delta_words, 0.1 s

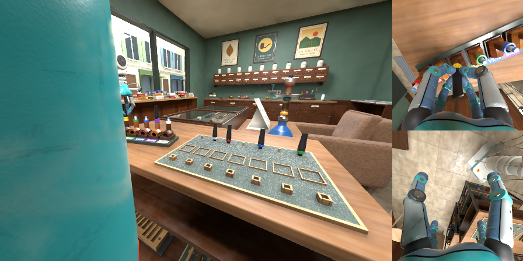R 382 -62 -209, -1 100 1, -53 -1 85, 126, tips 0 -73 123, 72 0 123, 0 72 123, -72 0 123. L -325 93 595, 3 100 1, 99 -3 11, 14, tips 0 13 122, 14 0 122, 0 -14 122, -13 0 122. Base. Head 58 16. Camera 1065, 0 28 96, 100 0 0

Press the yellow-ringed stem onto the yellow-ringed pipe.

R left 1 away 2 tipaway 0 L left 1 down 8 tipnear 1 close 14t500492496i486500493m499513494r514500493 B500500500
